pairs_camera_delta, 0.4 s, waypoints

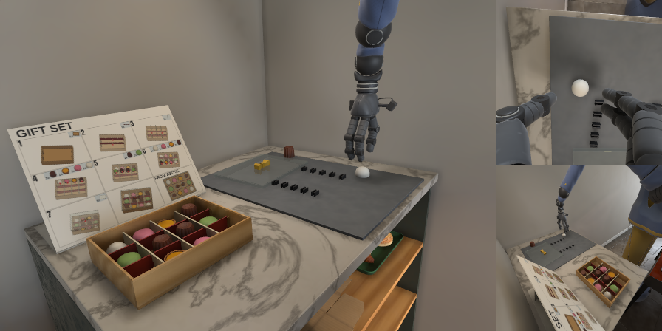R 362 -48 968, 6 95 31, -68 27 -68, 79, tips 0 -52 177, 15 50 178, -15 51 178. Base. Camera 1225, -6 -95 -30

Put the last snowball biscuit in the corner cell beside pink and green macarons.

position x=+1 y=+18 z=+5 grip=-25 thumb thumb_x=+0 thumb_y=+13 thumb_z=+0 index index_x=+0 index_y=-12 index_z=+0 middle middle_x=+0 middle_y=-13 middle_z=+0 | base forward=+0 left=+0 turn_left=+0.0
